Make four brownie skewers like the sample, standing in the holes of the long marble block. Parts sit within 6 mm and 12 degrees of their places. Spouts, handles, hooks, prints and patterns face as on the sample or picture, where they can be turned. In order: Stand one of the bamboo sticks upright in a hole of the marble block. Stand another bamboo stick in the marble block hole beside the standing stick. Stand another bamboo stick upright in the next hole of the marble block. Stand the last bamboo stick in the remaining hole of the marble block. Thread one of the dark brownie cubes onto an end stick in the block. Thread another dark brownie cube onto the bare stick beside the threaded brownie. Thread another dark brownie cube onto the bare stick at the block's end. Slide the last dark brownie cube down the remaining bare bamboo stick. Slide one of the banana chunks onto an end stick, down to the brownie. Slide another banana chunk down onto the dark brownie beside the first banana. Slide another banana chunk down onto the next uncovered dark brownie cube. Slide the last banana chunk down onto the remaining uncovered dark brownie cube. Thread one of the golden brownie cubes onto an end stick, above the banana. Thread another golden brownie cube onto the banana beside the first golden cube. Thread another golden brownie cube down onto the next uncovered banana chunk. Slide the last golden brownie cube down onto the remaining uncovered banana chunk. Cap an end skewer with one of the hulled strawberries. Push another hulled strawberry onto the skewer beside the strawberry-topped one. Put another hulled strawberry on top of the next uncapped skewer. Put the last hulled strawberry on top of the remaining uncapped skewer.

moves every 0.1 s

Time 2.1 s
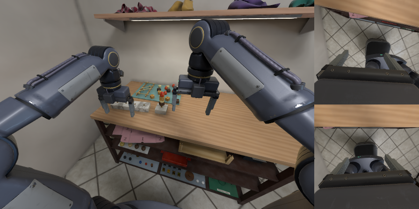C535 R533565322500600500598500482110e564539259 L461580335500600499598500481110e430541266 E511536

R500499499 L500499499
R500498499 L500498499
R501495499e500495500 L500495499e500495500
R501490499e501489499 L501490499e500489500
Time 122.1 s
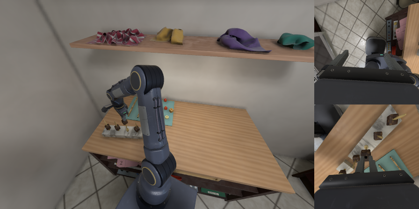C542 R443650365500600500432500573013e494547326 L386577215501600500544500590110e445538167 E436543

R501516499
R501521499
R502525499
R502527499
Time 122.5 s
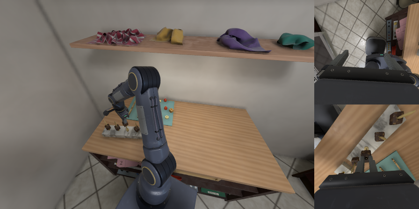C542 R443658365500600500432500573013e490549329 L386577215501600500544500590110e445538167 E436543

R501527499
R501527499
R502527499
R502524499
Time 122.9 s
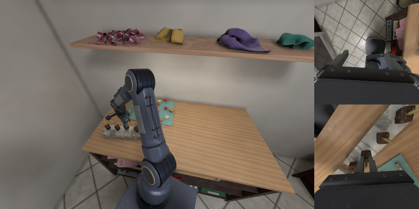C542 R443669365500600500432500573013e486553333 L386577215501600500544500590110e445538167 E436543

R502517499
hold
hold
hold
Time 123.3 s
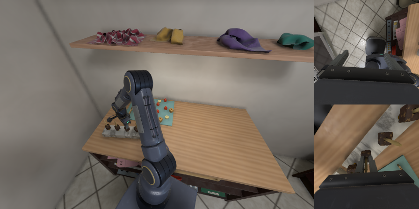C542 R443673365500600500432500573013e484555334 L386577215501600500544500590110e445538167 E436543

R501498500
R502495501
R509493508
R518492515500500500528
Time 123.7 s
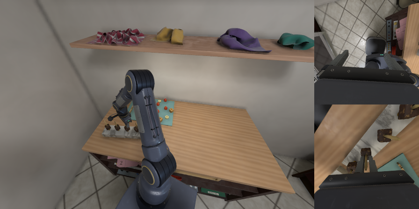C542 R445671367500600500432500573013e486554334 L386577215501600500544500590110e445538167 E436543

R525494521
R529497524500500501500
R533502527498501503500
R539506531495501505500
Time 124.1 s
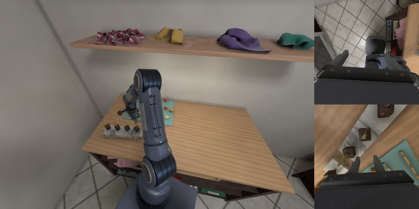C542 R458671378497600498432500574041e493555337 L386577215501600500544500590110e445538167 E436543

R541509532495501506500
R542510533495501506500
R542511534495501506500
R542511533495500506500
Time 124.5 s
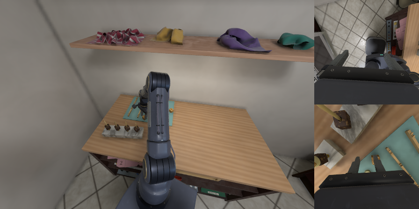C542 R476675393488599490433500575041e503562345 L386577215501600500544500590110e445538167 E436543

R541510532496500506500
R539509531496501505500
R534508526496501504500
R524506518497500503500
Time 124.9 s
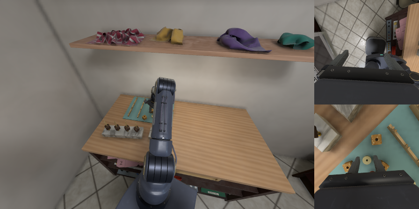C542 R491679405481597483434500575041e511574353 L386577215501600500544500590110e445538167 E436543

R513502509
R504500502
hold
hold
hold
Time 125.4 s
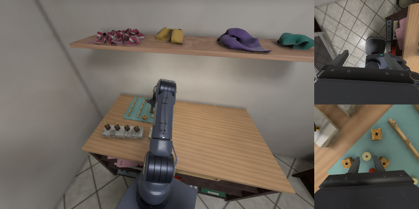C542 R493680407481597483434500575041e513577355 L386577215501600500544500590110e445538167 E436543

hold
hold
R500498498
hold
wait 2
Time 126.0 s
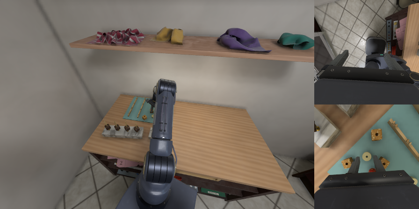C542 R493680407481597483434500575041e513576354 L386577215501600500544500590110e445538167 E436543

R500506499
R500514499500501501500
R501519499
R501519499
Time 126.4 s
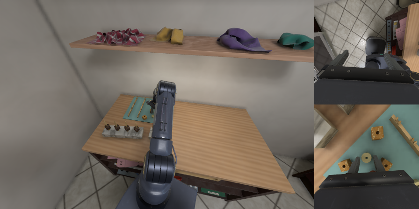C542 R493686407480596483434500575041e513580356 L386577215501600500544500590110e445538167 E436543

R500518498
R500514499
R501508499
hold
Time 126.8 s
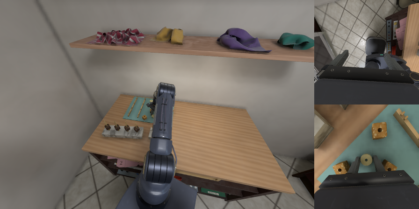C542 R493692407480596483434500575041e513584358 L386577215501600500544500590110e445538167 E436543

hold
R500498499501500500490
hold
R500499499500500500500
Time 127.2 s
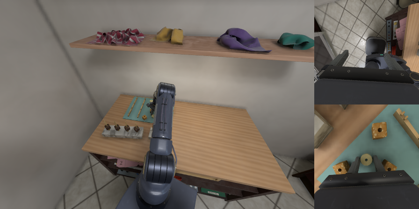C542 R493692407480597483434500575040e513583358 L386577215501600500544500590110e445538167 E436543

hold
hold
hold
R500496499
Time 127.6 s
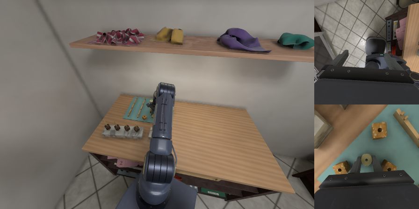C542 R493692407480597483434500575032e513584358 L386577215501600500544500590110e445538167 E436543

R499485498
R495472496
R481466490
R465468483
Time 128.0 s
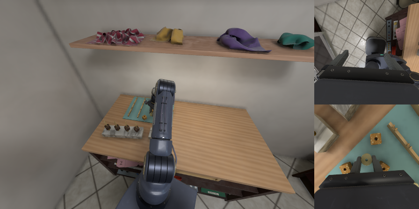C542 R489683405480597483435500576032e512577355 L386577214501600500544500590110e445538167 E436543

R454472479500499500500
R452477477
R451479477
R453480478
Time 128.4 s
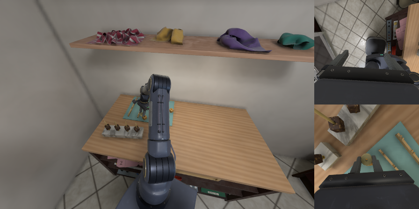C542 R467671395481597483434500575032e505567349 L386577215501600500544500590110e445538167 E436543

R451480477
R451480477
R452480477
R453480478500499500500
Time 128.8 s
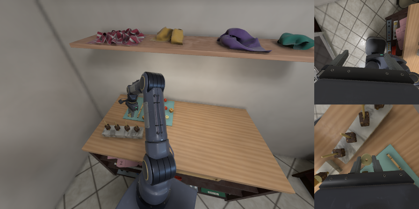C542 R446663386481597483434500575032e497562345 L386577215501600500544500590110e445538167 E436543

R451480477
R452481478
R452481477
R453480477
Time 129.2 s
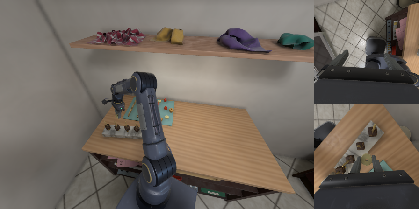C542 R425655376481597483433500574032e488560341 L386577215501600500544500590110e445538167 E436543

R453480478500499501500
R453481478
R461484482
R471488486
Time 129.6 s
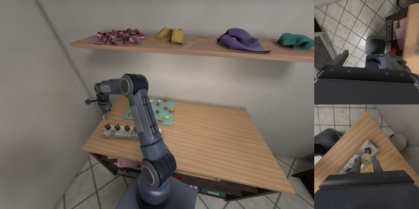C542 R408649369481597483433500574032e479561338 L386577215501600500544500590110e445538167 E436543

R486493493
R496497497
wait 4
R501499500
hold
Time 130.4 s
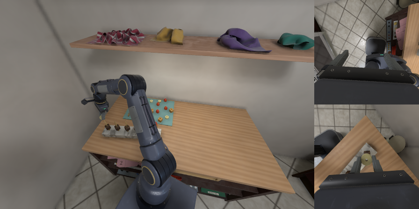C542 R404647367480597483433500574032e477561338 L386577214501600500544500590110e445538167 E436543

R502500500
hold
R501499500
hold
R500505499
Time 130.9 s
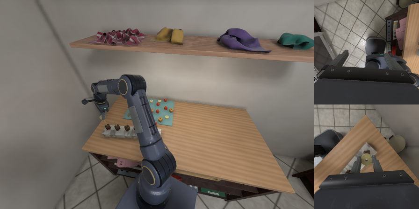C542 R404647367480597483433500574032e477561338 L386577214501600500544500590110e445538167 E436543

R500515500
R501519500
R501514500
R501509499
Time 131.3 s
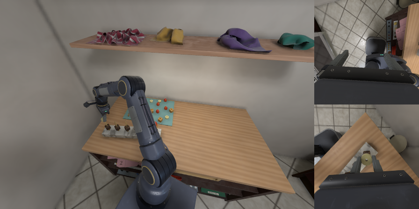C542 R404654367480597483433500574032e476564340 L386577214501600500544500590110e445538167 E436543

R501509499
R501509499
R501508500
R501506499
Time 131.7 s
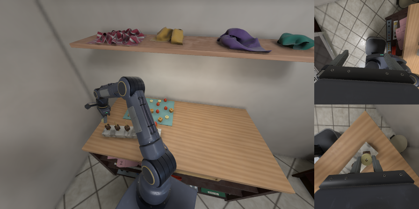C542 R404657368480596483433499574032e475565341 L386577215501600500544500590110e445538167 E436543

R501504499
R501501499500500500497
R501500499500500500509
hold
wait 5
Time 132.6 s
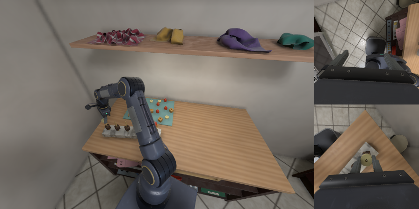C542 R404658367480596483433499574031e475565341 L386577214501600500544500590110e445538167 E436543

R501499500500500500510
hold
hold
hold
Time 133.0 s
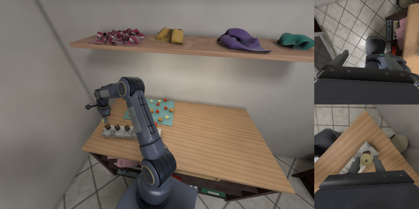C542 R404658368480596483433500574041e475565341 L386577214501600500544500590110e445538167 E436543

R501497499502500498500
R501493499505500494500
R500488499508500491500
R500486499509500490500
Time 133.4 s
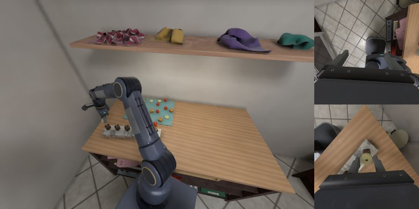C542 R404655367490599491433500574041e472564337 L386577214501600500544500590110e445538167 E436543

R500487500509500490500
R501489500508500492500
R501492500505500495500
Re494499494
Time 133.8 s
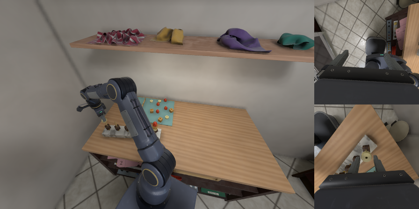C542 R404651368500600500433500574041e468562333 L386577214501600500544500590110e445538167 E436543

hold
hold
R501500499500500500472
hold
hold
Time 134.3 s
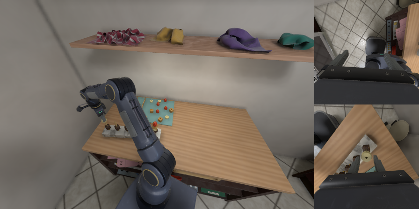C542 R404651368500600500433500574036e467561332 L386577214501600500544500590110e445538167 E436543

hold
hold
hold
R501502499
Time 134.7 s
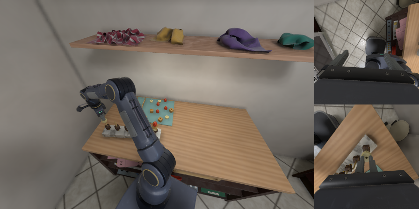C542 R404651368500600500433500574013e467561332 L386577214501600500544500590110e445538167 E436543

R501507499
R501513499
R501518500
R501523499
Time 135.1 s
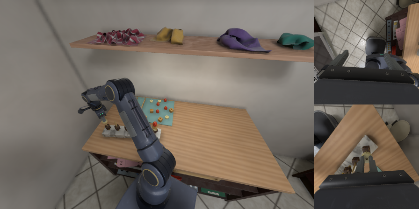C542 R404657368500600500433500574013e466563333 L386577215501600500544500590110e445538167 E436543

R502527499
R502527499
R502525499
R501519499
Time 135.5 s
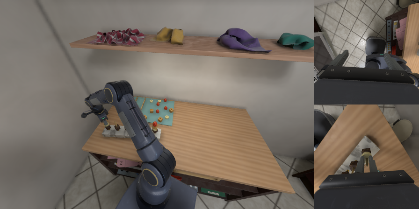C542 R404665368500600500433500574013e463566335 L386577215501600500544500590110e445538167 E436543

hold
hold
R502502500
hold
R502501500
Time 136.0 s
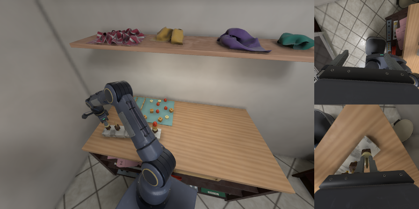C542 R404668368500600500433500574013e463567335 L386577215501600500544500590110e445538167 E436543

R501498499
R503492501
R507482505
R511474509500500500528
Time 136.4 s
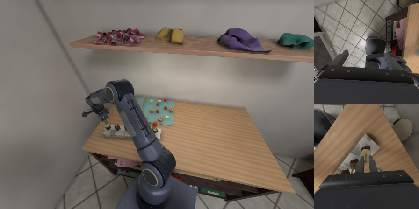C542 R406663369500600500433500574013e464566334 L386577214501600500544500590110e445538167 E436543

R513470510
R518468512
R526465516
R535472517500501501500
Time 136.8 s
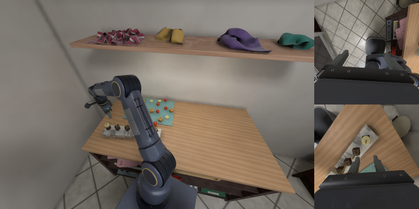C542 R415649375500600500433500574041e473560334 L386577214501600500544500590110e445538167 E436543

R542487515499503502500
R546500513498504502500
R549507513498504503500
R550510512498503503500
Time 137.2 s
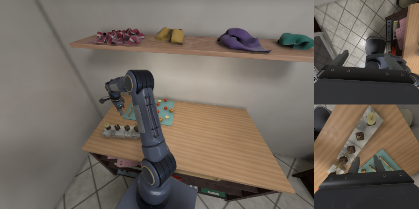C542 R435650381495600498437499577041e486554334 L386577214501600500544500590110e445538167 E436543

R550511512498503502500
R551512512498504502500
R550511511498504503500
R550510512498503503500
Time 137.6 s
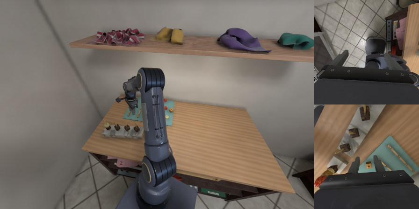C542 R453654386492600495440499580041e496553335 L386577215501600500544500590110e445538167 E436543

R551511512498503502500
R551512512499504502500
R551511512499504503500
R550511512498503503500
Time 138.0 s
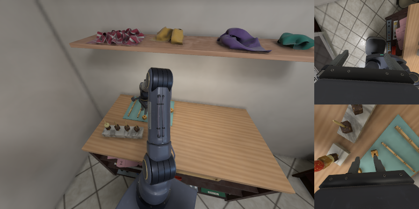C542 R478660392487599493445499584041e504554337 L386577215501600500544500590110e445538167 E436543

R550511512498503503500
R551511512498504503500
R550511511498505503500
R549512511498505503500
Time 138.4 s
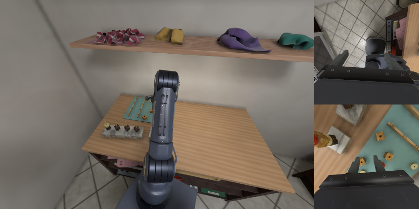C542 R499665398482598490451499587041e511558341 L386577215501600500544500590110e445538167 E436543

R549515512498504503500
R547519511498504503500
R545524510499503502500
R537525508499502501500
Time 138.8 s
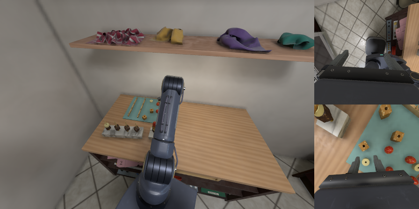C542 R516673402478597489455500589041e520568348 L386577215501600500544500590110e445538167 E436543

R527521506500501501500
R517514503500501501500
R508506500
hold
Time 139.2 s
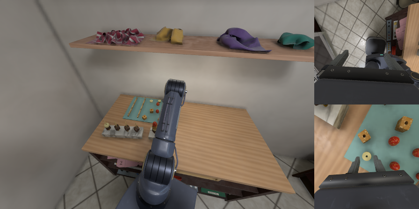C542 R524680404476596488456500590041e524575351 L386577215501600500544500590110e445538167 E436543

hold
hold
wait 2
R499498499
hold
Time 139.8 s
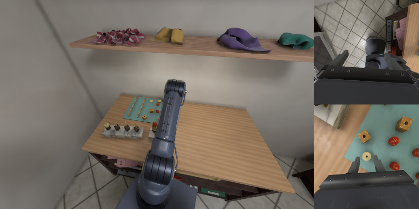C542 R524680404477597488456500590041e524575351 L386577215501600500544500590110e445538167 E436543

hold
hold
R500507499
R500514498
R500519498
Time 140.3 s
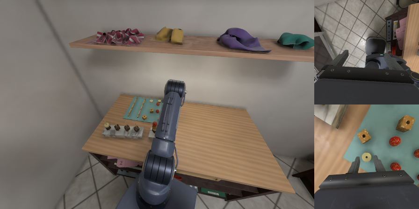C542 R524683404477597488456500590041e524576352 L386577215501600500544500590110e445538167 E436543

R500520499
R500518499
R500514499
R500507499
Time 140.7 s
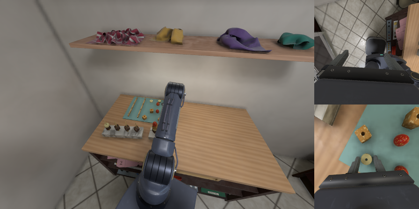C542 R524691404477596488456500590041e524581355 L386577215501600500544500590110e445538167 E436543

R501502499
R501499499
R500499499501500500490
hold
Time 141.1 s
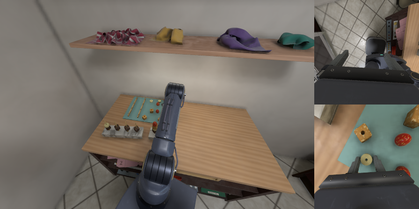C542 R524692404477597488456500590041e525582355 L386577215501600500544500590110e445538167 E436543

hold
hold
hold
hold
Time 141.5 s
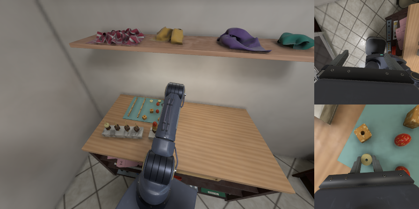C542 R524692404477597489456500590032e525581355 L386577215501600500544500590110e445538167 E436543

R500496498
R499485498
R495473497
R480468491500498500500
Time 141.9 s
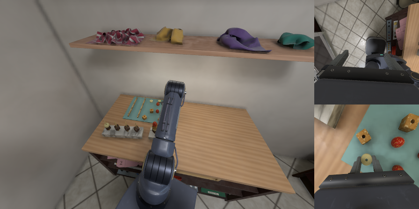C542 R522684403477597489456499590032e524577353 L386577214501600500544500590110e445538167 E436543

R464468485500497500500
R455475482500496500500
R452480481500496500500
R450482480499496500500
